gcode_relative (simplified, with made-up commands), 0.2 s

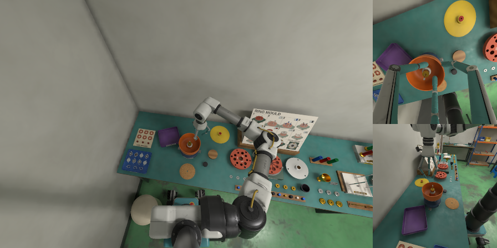R 511 -92 223, 1 0 -100, -84 -54 -1, 42, tips 0 -28 199, 24 14 200, -24 14 199. Base. Camera 43 -9 1227, 48 0 -88, -1 -100 0

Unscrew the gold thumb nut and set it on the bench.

G91 G1 X-17.8 Y34.7 Z8.9 A0.0 B0.0 C-5.6 S42.3
